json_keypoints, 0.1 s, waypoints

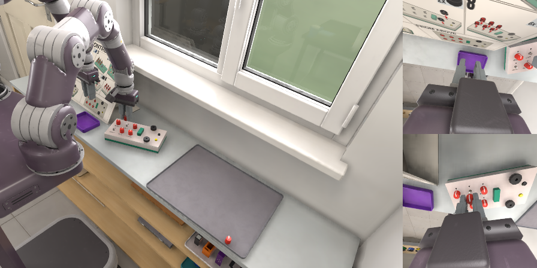R 437 4 832, 0 0 -100, 43 -90 0, 16. L 402 191 861, 0 0 -100, 0 -100 0, 22. Base. Camera -138 -718 1507, 66 40 -63, 60 -79 13
{"right": {"points": [437.4, 4.9, 951.5, 429.1, 20.9, 831.5, 444.7, -12.0, 831.5]}, "left": {"points": [401.2, 190.7, 980.9, 401.6, 169.4, 861.0, 401.5, 211.8, 860.9]}, "base": [0.0, 0.0, 0.000]}

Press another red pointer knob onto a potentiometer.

{"right": {"points": [437.9, 5.1, 949.8, 433.3, 13.8, 829.8, 441.8, -4.3, 829.8]}, "left": {"points": [400.9, 190.8, 981.0, 401.5, 169.4, 861.0, 401.4, 211.8, 860.9]}, "base": [0.0, 1.0, 0.000]}
